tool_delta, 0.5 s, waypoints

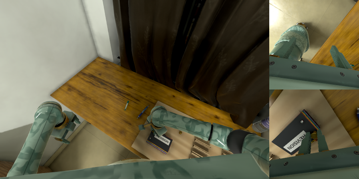R 114 710 227, 0 100 0, -52 0 86, 17. L -312 609 191, -1 100 0, 23 1 97, 91. Base. Camera 1541, 0 80 60, 100 0 0

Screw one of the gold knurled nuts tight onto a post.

R500500501500501629495 L500500500 B500500500
